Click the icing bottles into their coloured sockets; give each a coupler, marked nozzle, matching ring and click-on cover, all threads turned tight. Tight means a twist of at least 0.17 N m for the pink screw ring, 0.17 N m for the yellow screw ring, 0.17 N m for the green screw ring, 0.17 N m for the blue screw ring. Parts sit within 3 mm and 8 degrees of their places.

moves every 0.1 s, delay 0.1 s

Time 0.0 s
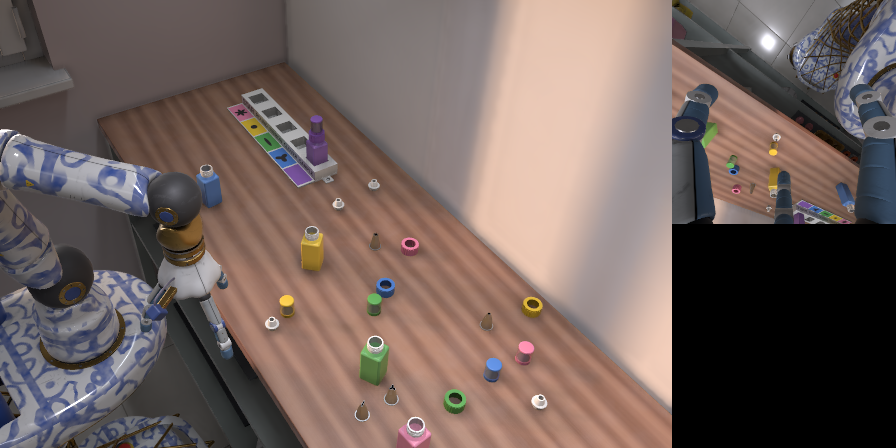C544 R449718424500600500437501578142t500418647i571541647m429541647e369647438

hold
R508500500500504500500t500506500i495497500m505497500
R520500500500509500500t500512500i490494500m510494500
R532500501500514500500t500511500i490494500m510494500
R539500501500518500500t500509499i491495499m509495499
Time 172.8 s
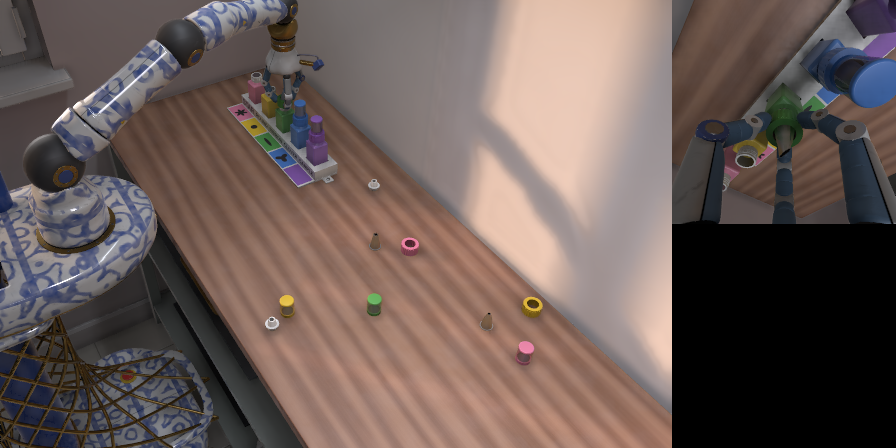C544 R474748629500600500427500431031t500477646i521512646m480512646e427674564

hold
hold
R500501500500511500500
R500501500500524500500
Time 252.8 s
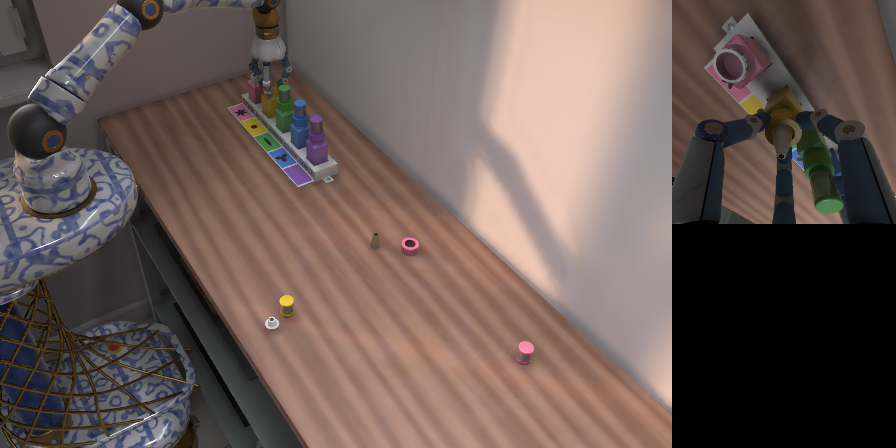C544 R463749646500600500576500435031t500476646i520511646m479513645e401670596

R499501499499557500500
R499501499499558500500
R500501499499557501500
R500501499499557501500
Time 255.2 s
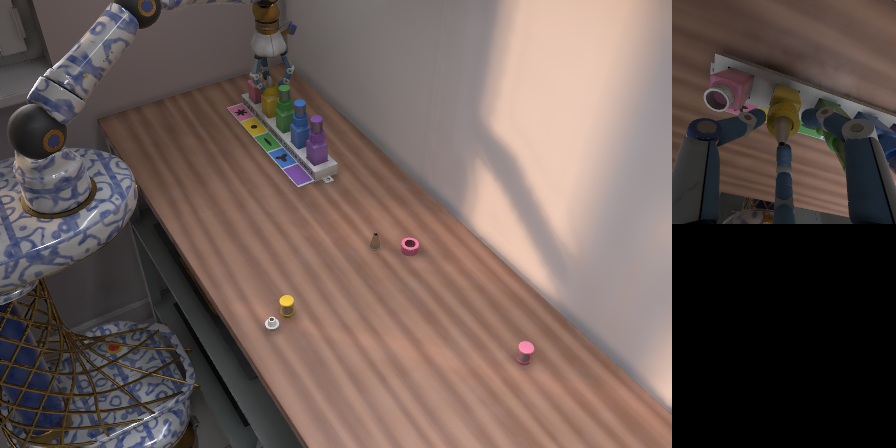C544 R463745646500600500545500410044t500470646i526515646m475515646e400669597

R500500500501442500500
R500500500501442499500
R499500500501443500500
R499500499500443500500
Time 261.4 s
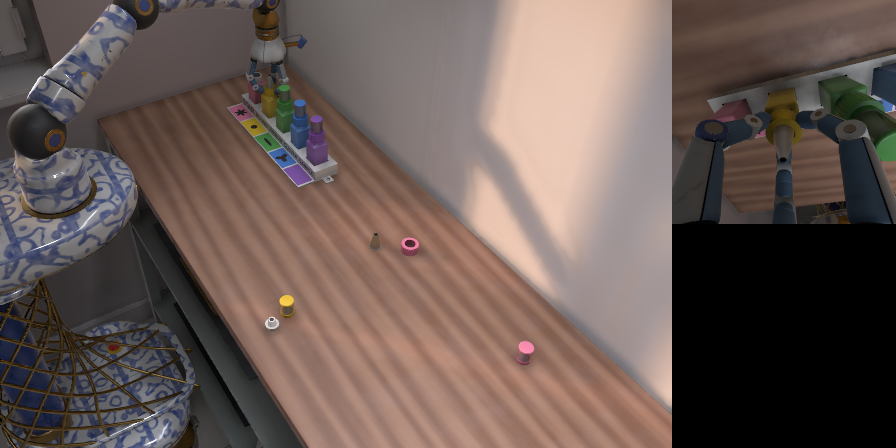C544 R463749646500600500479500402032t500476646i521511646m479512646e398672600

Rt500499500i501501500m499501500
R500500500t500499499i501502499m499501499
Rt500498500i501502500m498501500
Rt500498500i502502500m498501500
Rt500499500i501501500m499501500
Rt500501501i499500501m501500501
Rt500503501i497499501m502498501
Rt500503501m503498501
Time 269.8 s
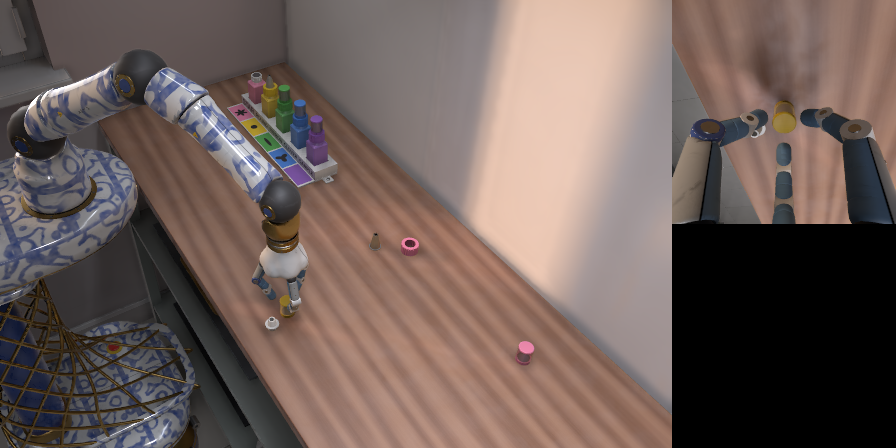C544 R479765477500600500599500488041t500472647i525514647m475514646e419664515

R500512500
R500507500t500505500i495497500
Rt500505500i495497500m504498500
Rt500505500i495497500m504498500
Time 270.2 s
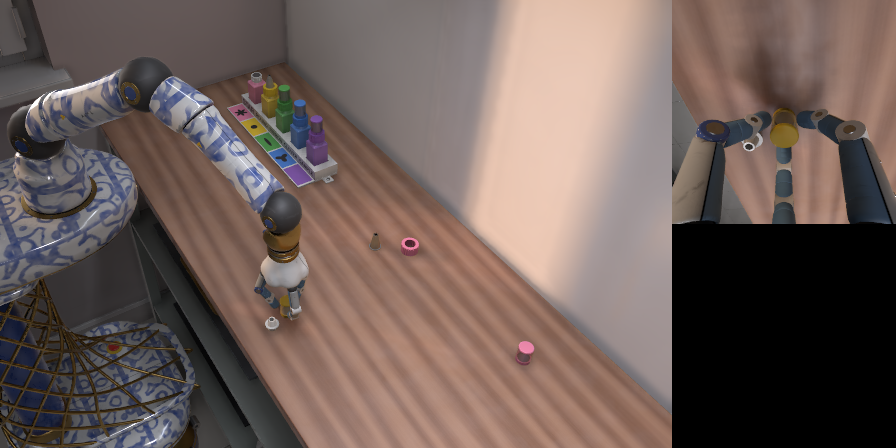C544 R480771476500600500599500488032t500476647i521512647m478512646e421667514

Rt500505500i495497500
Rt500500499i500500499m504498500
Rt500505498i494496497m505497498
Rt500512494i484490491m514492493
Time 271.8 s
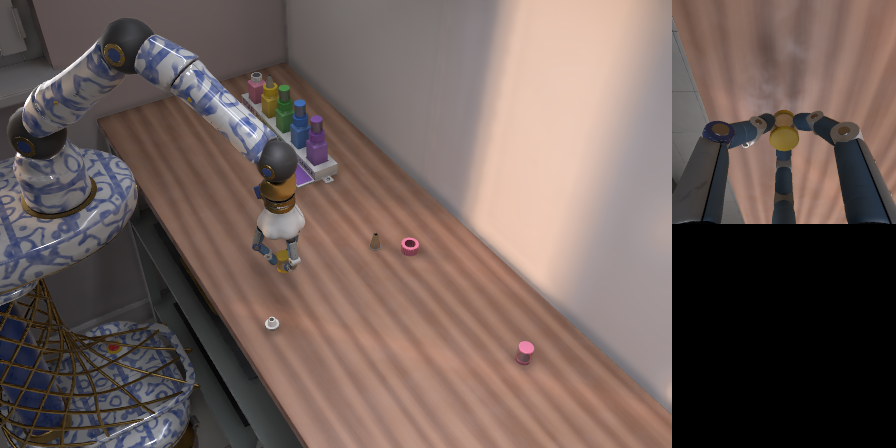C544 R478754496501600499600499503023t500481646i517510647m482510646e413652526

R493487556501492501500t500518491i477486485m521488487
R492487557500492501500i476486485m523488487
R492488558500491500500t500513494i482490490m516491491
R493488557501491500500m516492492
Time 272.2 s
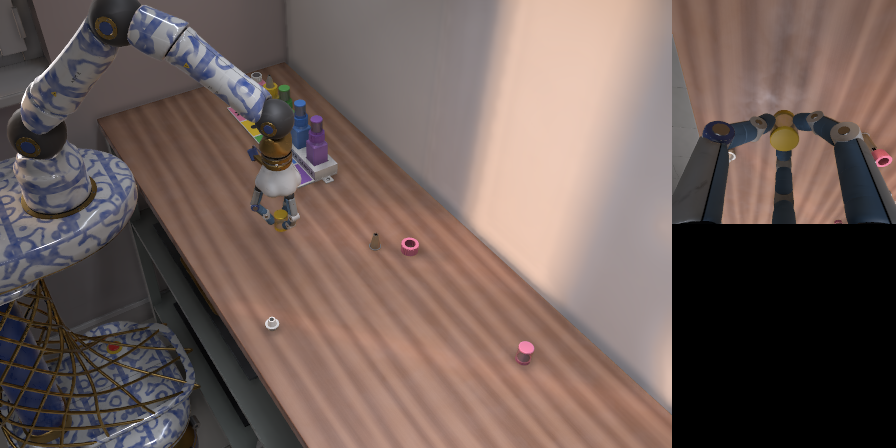C544 R475748520500600499599500515023t500481646i517510646m483510646e407645536

R493488556501491501500
R492489556500491501500
R493489557500491500500
R493488557500492500500
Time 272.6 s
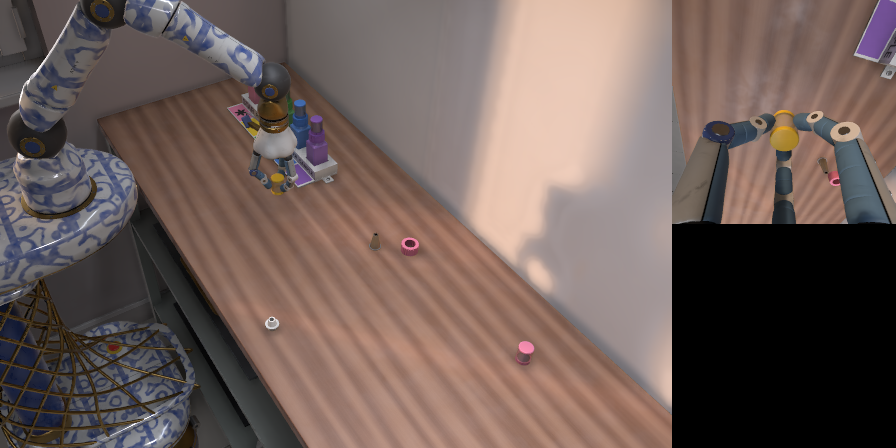C544 R473743544500600499596500528023t500481646i517510646m482510646e402641545

R493488557501492500500
R492488557501491500500
R492488557501491501500
R493489556500491501500
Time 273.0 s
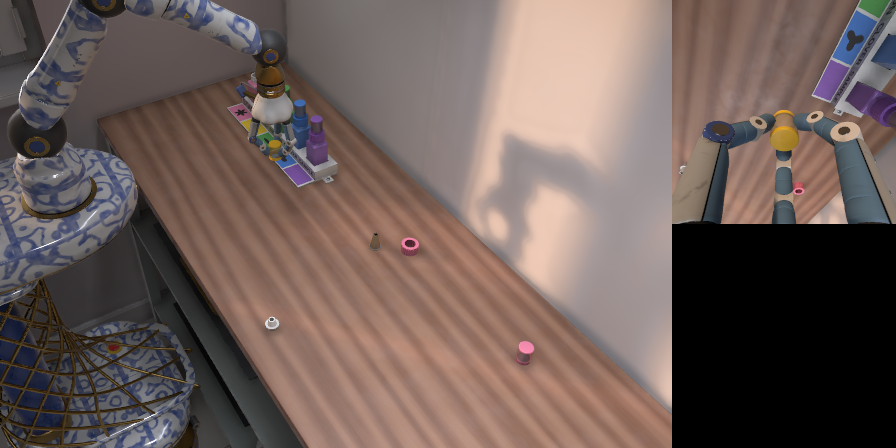C544 R470738571500600500591500542023t500481646i517510646m482510646e399640555

R493489556500491500500t500514494i482489490m518491491
R493489557501491500500t500513494i483489490m517492491
R493489556501492500500
R493489556500492500500t500514494i481489490m518491491
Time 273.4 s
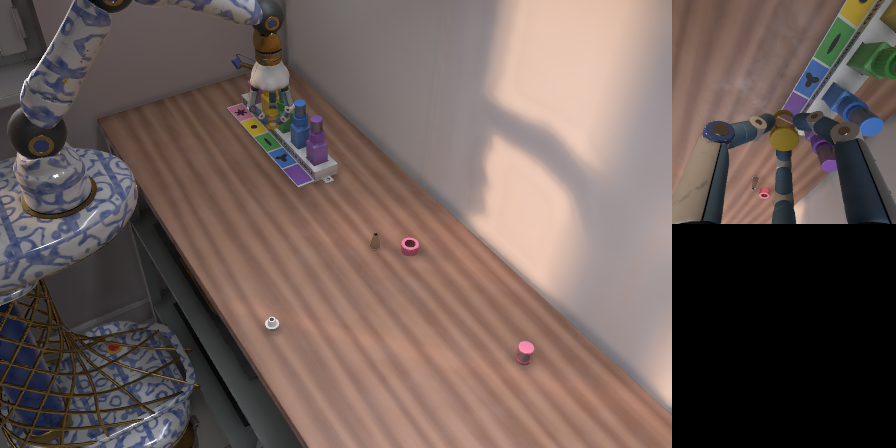C544 R468733592500600499586500552023t500481646i517510646m482510646e399642561

R492489557500491500500t500513494i482490490m516492491
R492489558501491500500
R493491556501491500500t500515493i480488488m519490489
R493493557501491500500t500517492i478487487m521489488
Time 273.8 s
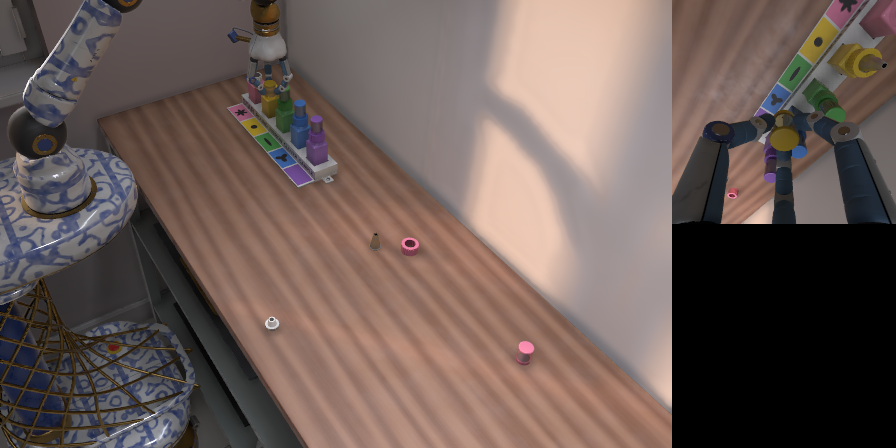C544 R466729616500600499579501562023t500481646i517510647m482510646e401648571

R493497557500492500500t500518491i476486485m523488486
R493502554500492500500
R495510540501492500500t500518491
R497515525501493500500
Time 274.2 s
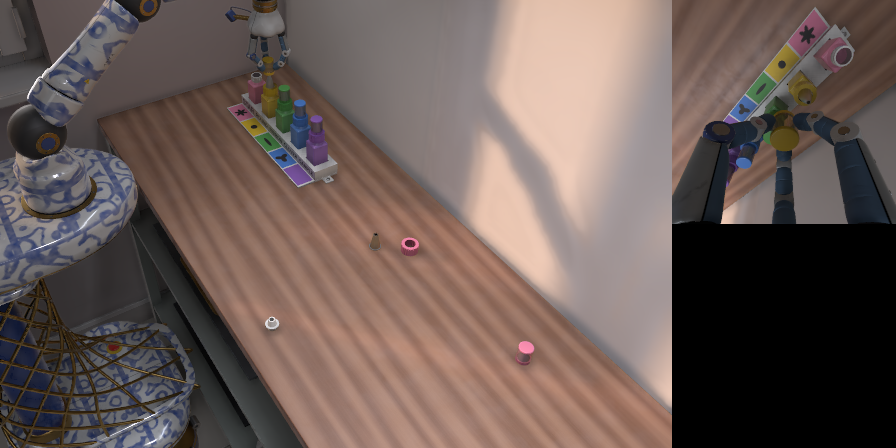C544 R463727640500600499571501571023t500481646i517510646m483510645e405660585

R498511511
Rt500513494i482490490m516492491
Rm516492492
hold
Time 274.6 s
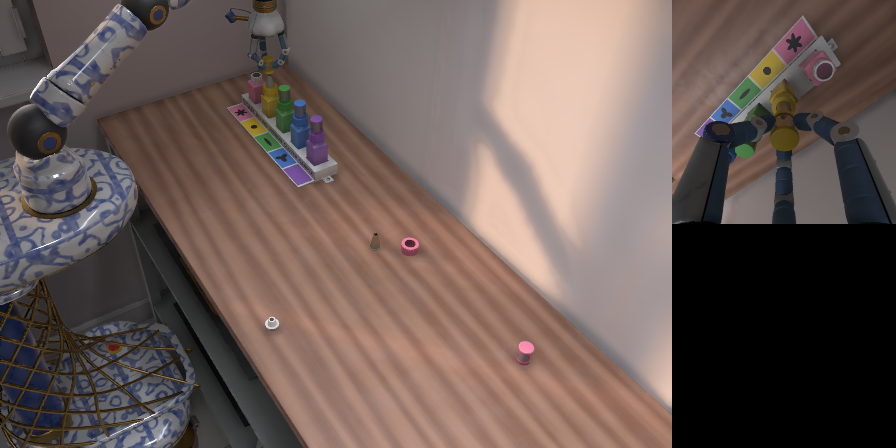C544 R462732647500600499566501575023t500481646i517510647m483510645e406666589

R501501500
R502509499
R502518499
R501522499
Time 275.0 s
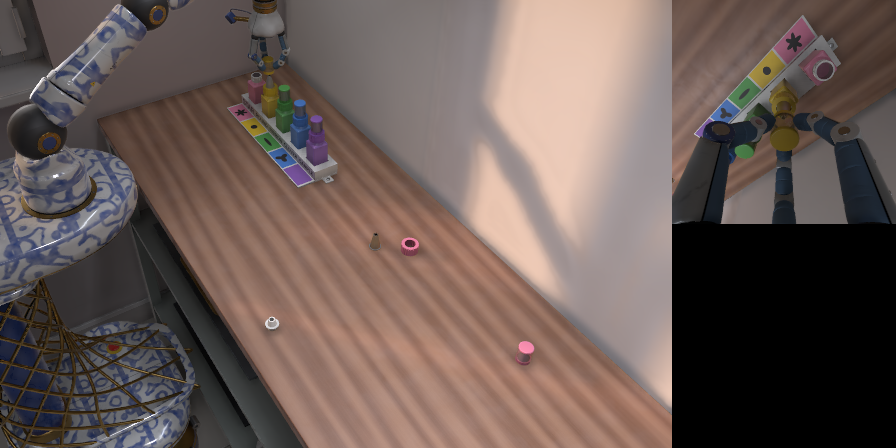C544 R463733646500600500566501575023t500481646i517510647m482510646e406666589

R500520499
R500520499
R500519500
R500515500
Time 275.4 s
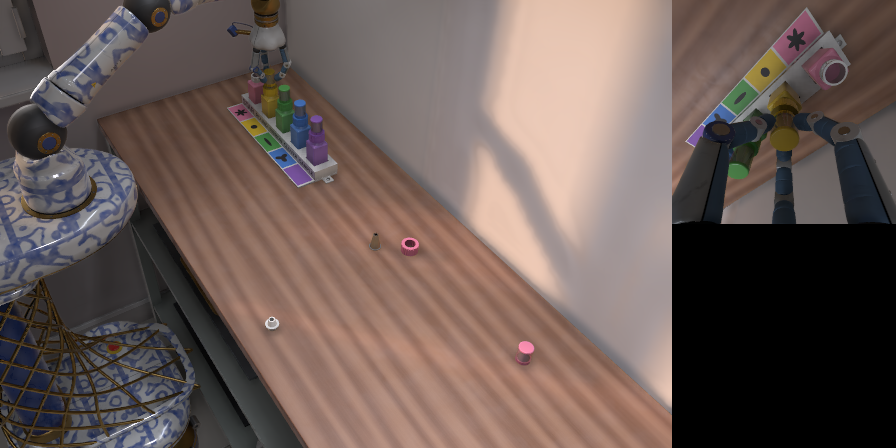C544 R463742646500600500566501575023t500481646i517510647m482510646e407668589

R500515500500500500500t500515493i480489489m519491490
Rt500516492i478487487m520488489
Rt500518491i476486486m522487488
hold
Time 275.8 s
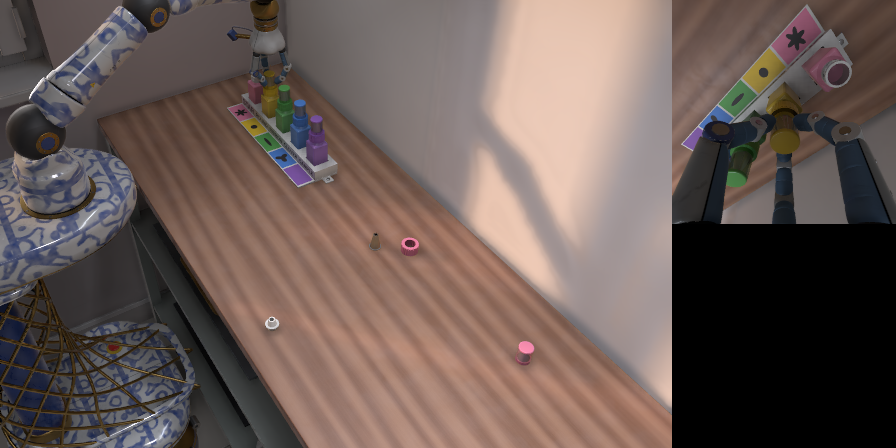C544 R463743646501600501566499575023t500482645i517510646m483510645e407667589

hold
R500515500t500526485i467481476m531482478
R500517500t500530480i462478468m536479471
Rt500531480m537479471
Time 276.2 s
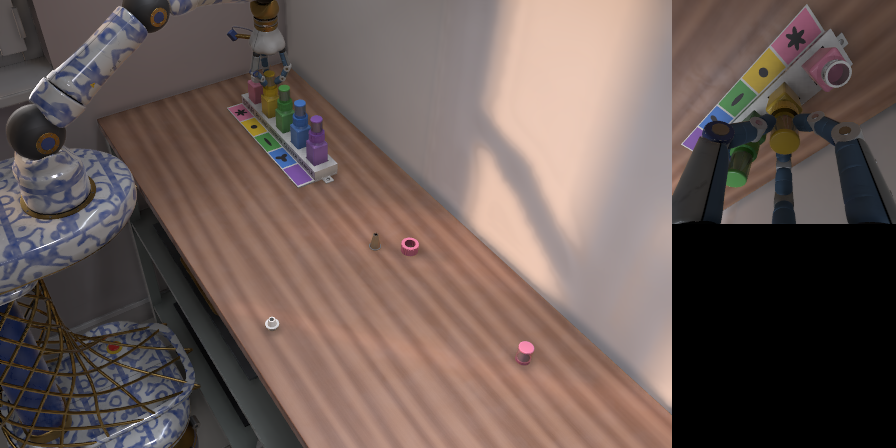C544 R463743646501600501566499575022t500482645i516510645m483510644e407667589

hold
Ri462477468
hold
R501513501
R501505501
R501497500
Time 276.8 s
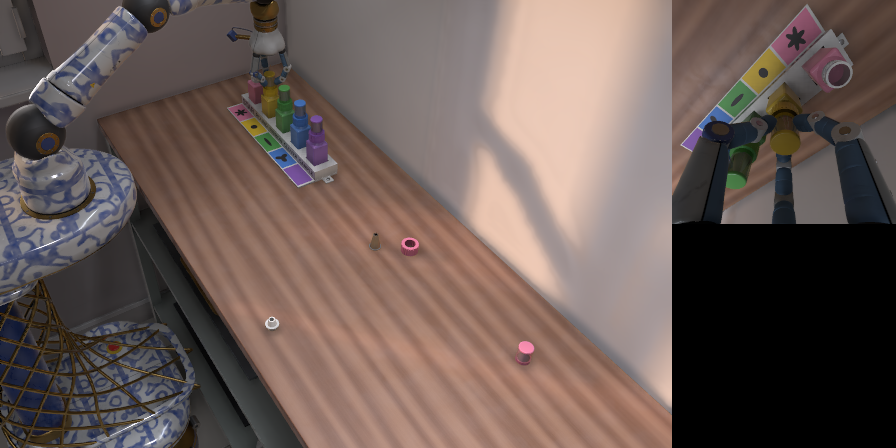C544 R463744646501600501566499575022t500483645i516510645m483510644e407668589

R501496500
R500497500
R500497500
hold
Rt500524486i469482477m530483479
R500499500t500509496i488493494m511494495
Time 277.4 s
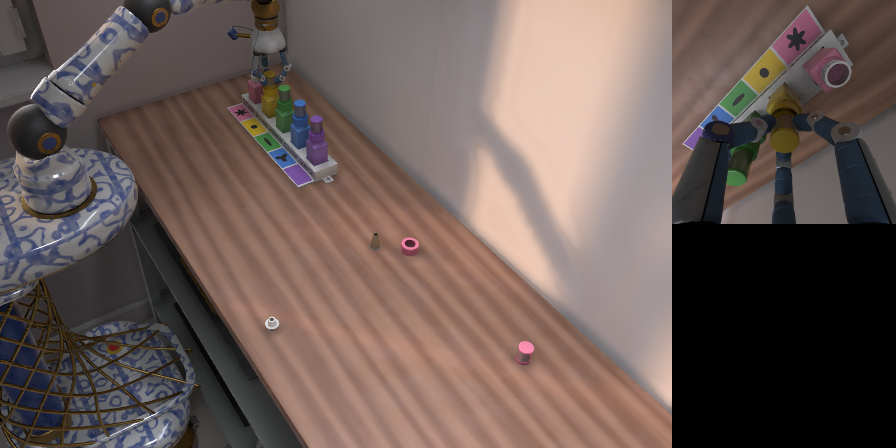C544 R463743646500600500566500575023t500482645i517510646m482510645e407668589

R500500500t500499500i500500501m500500501
Ri501501500m499501500
Rt500499499i501501499m499501499
Rt500499499i501501499m499501499
hold
Rt500499500i501501500m499501500
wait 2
Rt500498501i502501501m500500501
Rt500497501m499501501
Rt500497501
Ri501500500
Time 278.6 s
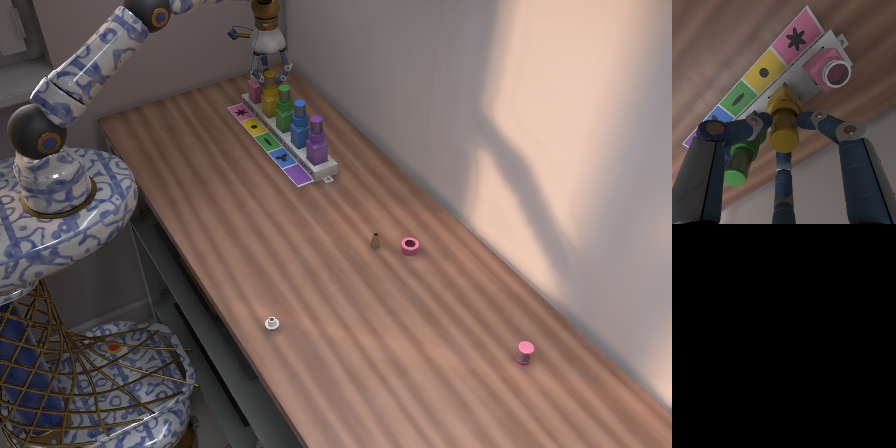C544 R463743646500600500566500575033t500475646i521513647m479512646e407668589

Ri501500500
R500494500
R500482500t500499500
R500469493
R501461481
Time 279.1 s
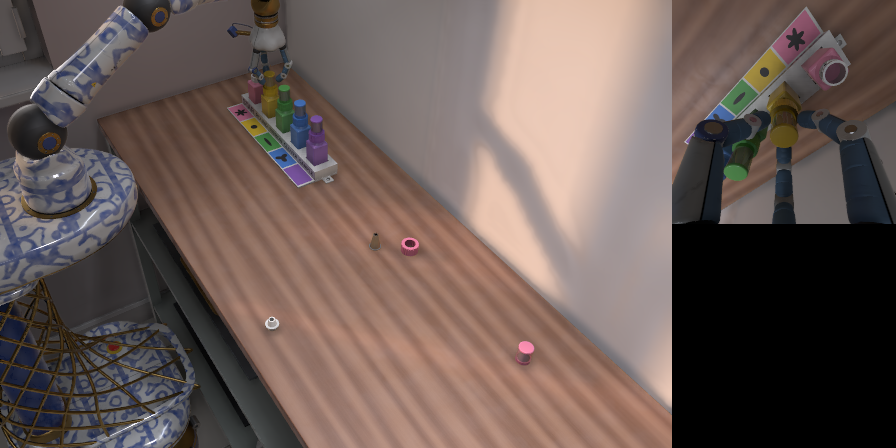C544 R463738646500600500566500575034t500475646i522513647m479512646e406665588

R503464466t500501500i499499500
R504477453t500508498i490494496m509495497
R504492445t500501500i498499500m501499500
R504501442t500506498i492495497m508495497
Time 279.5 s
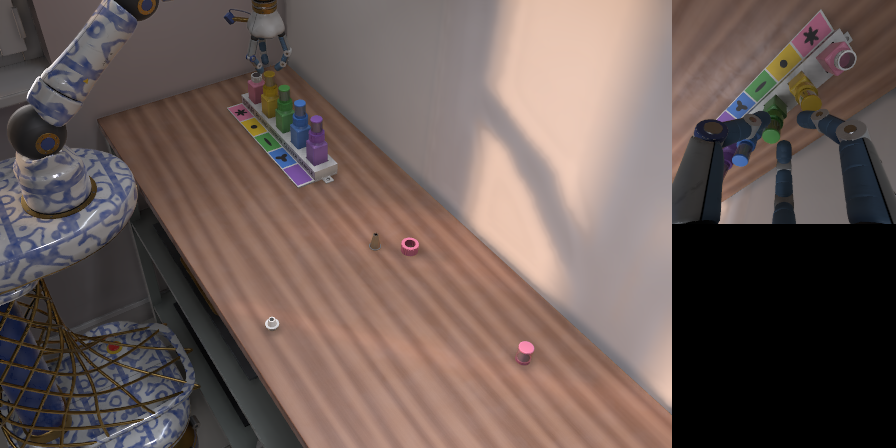C544 R464726633500600500566500575031t500476646i520511646m480512646e403655580

R504507442t500498501i503502502m497501502
R505511444500500500500
R505513444
R504513443
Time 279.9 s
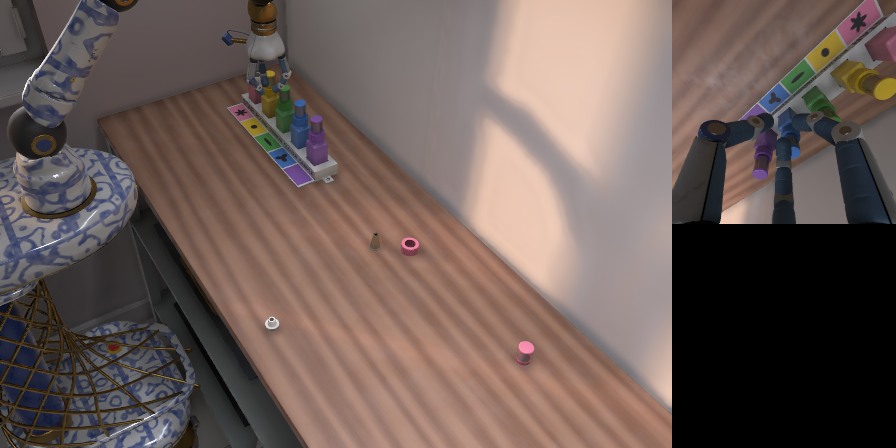C544 R465730606500600501566499575027t500478646i518510646m481510646e399643563

R504514444
R505514444
R505514443
R505514443
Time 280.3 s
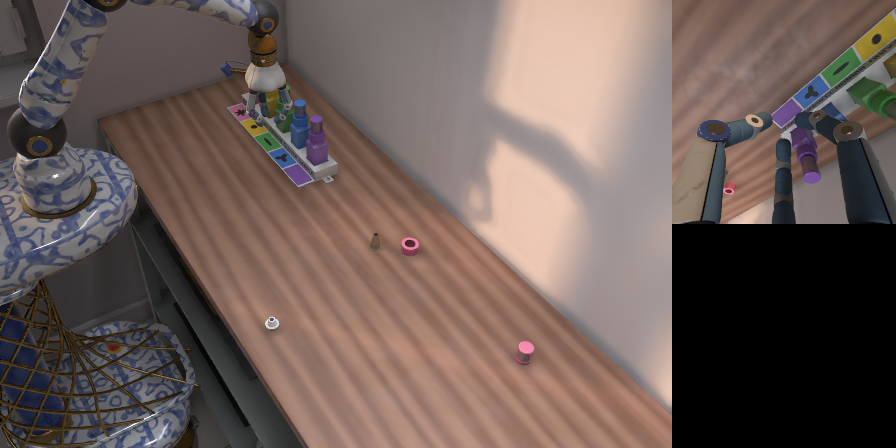C544 R466736582500600500566500575029t500477646i519511647m480511647e397639554

R504514444
R504514444
R505514443
R505514443
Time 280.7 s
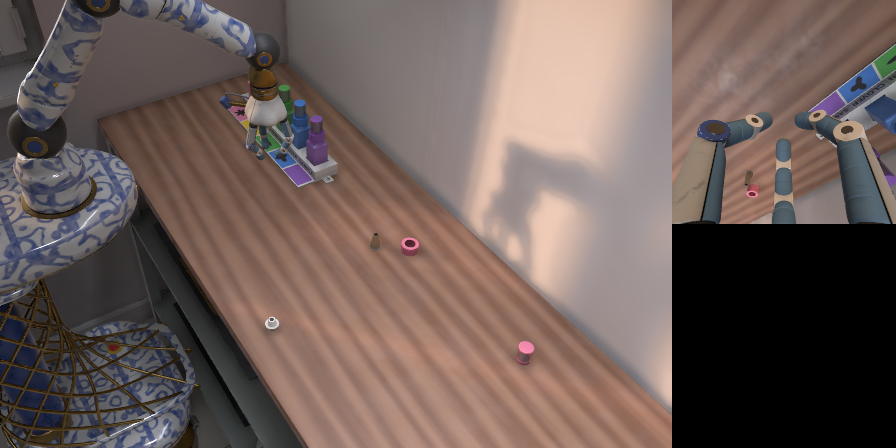C544 R467741562500600500566500575029t500477646i519511647m480511647e398639548

R505514443
R505514443
R504514443
R504514444500500499500
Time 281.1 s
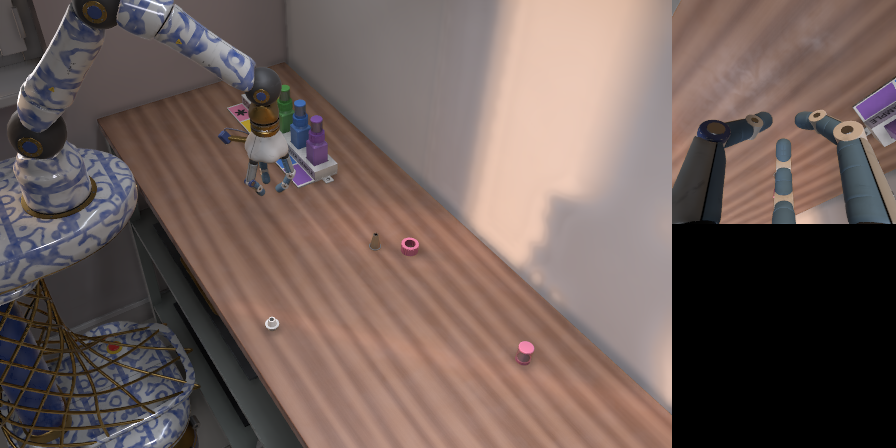C544 R469747538499600500566500575029t500477646i519511647m480511647e401640539

R505514444
R505514444
R505514444
R504514443
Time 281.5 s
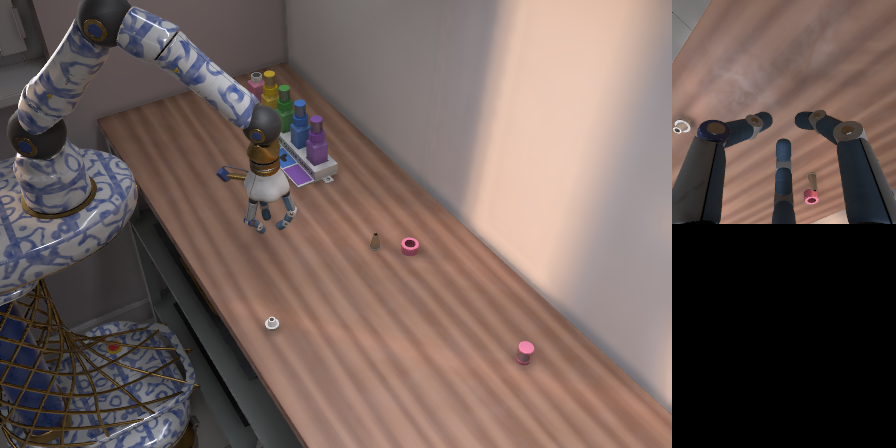C544 R470753514500600501566500575029t500477646i519511647m480511647e405644529

R504514444
R505514443
R505514443
R504514444
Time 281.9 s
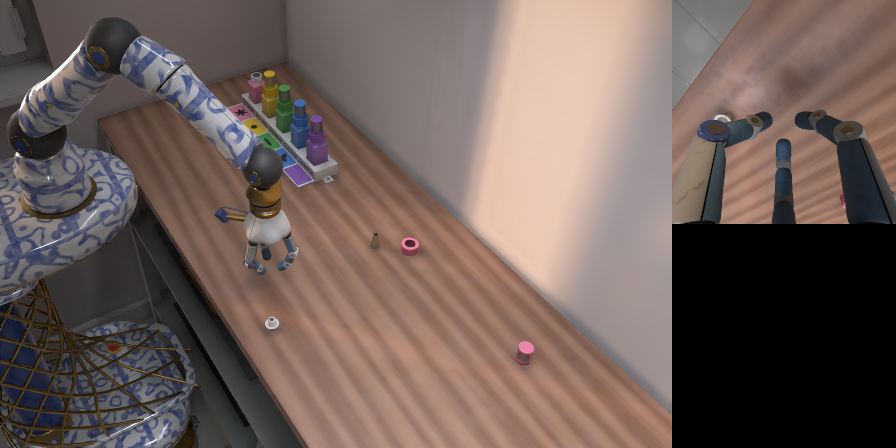C544 R471759490499600501566500575029t500477646i519511647m480511647e410651517

R504513451
R503510463
R502506476
hold
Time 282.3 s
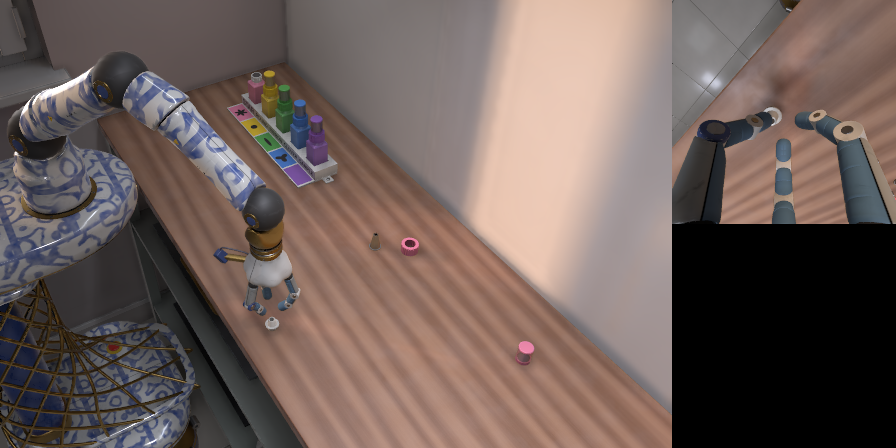C544 R472764470499600500566500575029t500477646i519511647m480511647e413660506

R500500498
hold
hold
R500507500
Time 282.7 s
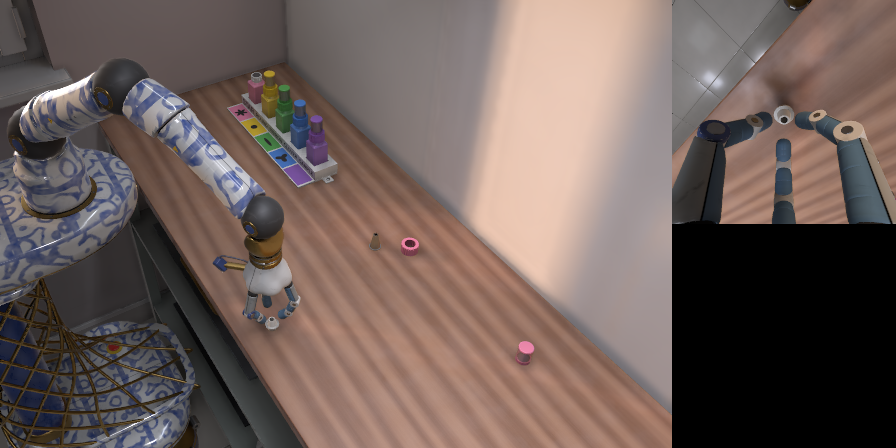C544 R472765467500600500566500575029t500477646i519511647m480511647e413662505

R500515500t500502500i497498500m503499500
R500516500t500504500i495497500m505498500
R500512500t500504500
Rt500504501i495497500m505497500
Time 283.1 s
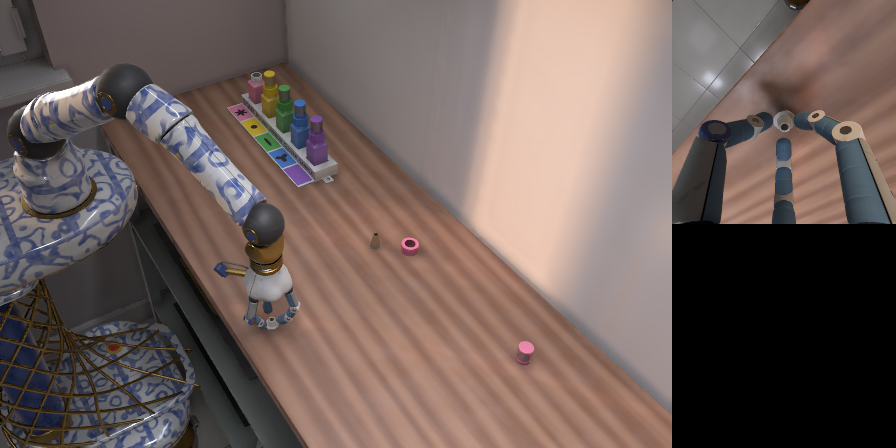C544 R472769467500600500566500575025t500479646i517510647m482510647e414664504

R500502500t500504501i495497500m505497500
Rt500505500i495497500m505497500
Rt500506500i495497500m505497500
Rt500506499i499500499m501500499
